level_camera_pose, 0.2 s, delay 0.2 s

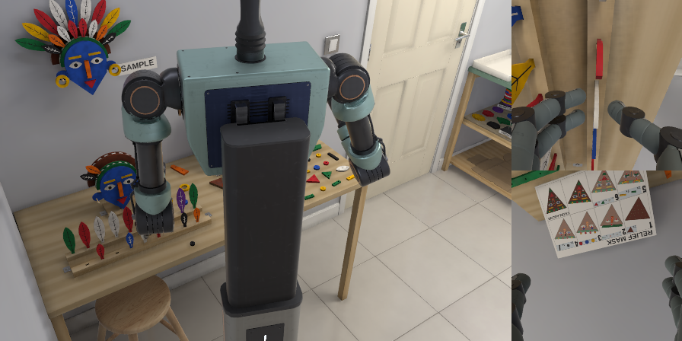R 128 754 1524, -35 60 72, -93 -12 -35, 126, tips 0 -75 146, 12 74 147, -12 74 147. L -364 1124 1203, -22 97 -14, 53 0 -85, 21, tips 0 20 145, 12 -19 146, -12 -19 146. Base. Camera 1979, 1 58 81, 100 -1 0
R532688631465560572407488465126t500500500i500500500m500500500 L409781551478597486553500415021t500500500i500500500m500500500 B500500500

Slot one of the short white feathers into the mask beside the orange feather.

L409781551478597486553500415020t500498500i500502500m500502500
